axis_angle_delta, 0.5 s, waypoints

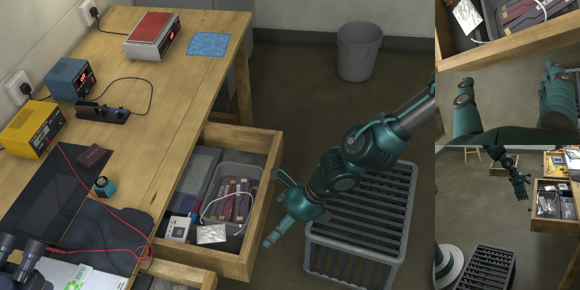R 751 312 77, 51 12 -85, -20 -95 -25, 126, tips 0 -76 145, 35 74 147, 12 74 147, -12 74 147, -35 74 147. Camera 621 878 1014, 29 -62 -73, -95 -29 -13

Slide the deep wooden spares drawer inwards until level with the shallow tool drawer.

position: 4.5 -0.1 -1.9; rotation: -0.52 -0.75 -0.41 0.8
